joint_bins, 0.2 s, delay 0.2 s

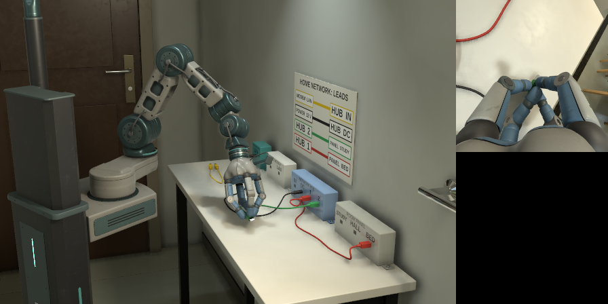R joints -17 83 22 119 28 18 134, 245 -387 45, -30 -45 -84, -83 55 0, 10, tips 0 -14 158, 23 0 157, 0 16 160, 12 0 137. Torso joints 539. Base. Camera -942 -1349 666, 72 63 -28, 66 -75 0

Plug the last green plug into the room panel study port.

138 139 124 130 105 116 91 0 128 128 128 128 128 128 128 128 128 128 128 128 128 128 128 128
